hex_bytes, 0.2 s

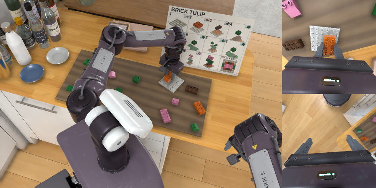R 322 852 287, 0 100 0, -56 0 83, 110. L 149 1122 831, 0 100 0, -77 0 64, 30. Base. Camera 1176, 0 84 54, 100 0 0

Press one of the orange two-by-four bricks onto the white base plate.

80080080080080080000081A7F586D80480381BD2F800800800
